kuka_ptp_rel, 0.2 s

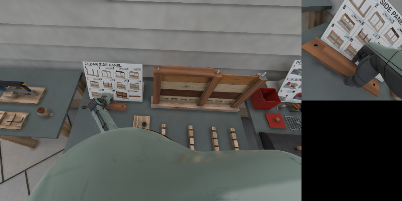R joints -12 18 63 -28 -54 50, 683 61 747, 0 0 -100, 89 -45 0, 33, tips 20 20 149, 19 91 150, 8 53 78, -13 50 69. Torso joints 725. Base. Head -24 60. Camera 92 -26 1688, 46 -20 -87, -40 -92 0

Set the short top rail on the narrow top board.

PTP_REL {A1 2.50, A2 -4.01, A3 10.31, A4 3.04, A5 -4.60, A6 -5.94}
GRIP(18.2)
SET_middle({middle_x 0.0, middle_y 1.0, middle_z -0.7})
